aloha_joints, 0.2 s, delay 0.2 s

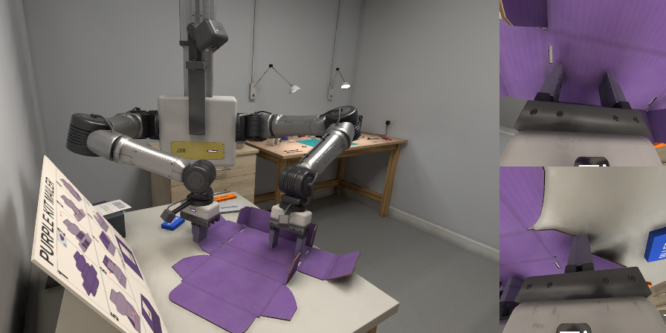R joints 96 9 -106 88 -84 76 -67, 510 37 19, -1 -1 -100, -58 -81 1, 0. L joints 106 46 -123 99 96 -56 14, 569 265 18, 17 -12 -98, -58 -82 0, 62. Torso joints 396. Base. Camera 1232 90 437, -95 10 -29, 9 99 4
[1.858, 0.807, -2.150, 1.722, 1.669, -0.983, 0.239, 0.65, 1.670, 0.157, -1.853, 1.544, -1.458, 1.319, -1.162, 0.00, 0.396, 0.000, 0.000, 0.000]

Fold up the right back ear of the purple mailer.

[1.842, 0.806, -2.157, 1.725, 1.654, -0.963, 0.245, 0.66, 1.696, 0.125, -1.818, 1.493, -1.425, 1.350, -1.185, 0.00, 0.395, 0.000, 0.000, 0.000]
